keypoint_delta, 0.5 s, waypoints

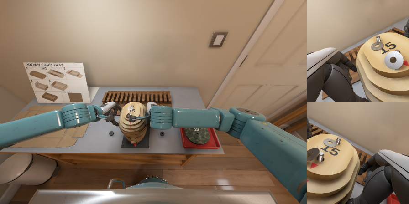R -32 451 291, -26 96 5, 9 -3 100, 39, tips 6 11 124, 13 85 125, 6 44 73. L -176 452 295, 30 95 4, 5 2 -100, 46, tips 7 -6 124, 12 -90 125, 6 -43 72. Base. Head 0 49. Camera 621, 0 75 66, 100 0 0

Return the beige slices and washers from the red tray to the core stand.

R499501499500501504499501495t509501501i503498501m500500500 L498503498502498503504499494t508499501i503503501m500500500 B500501500
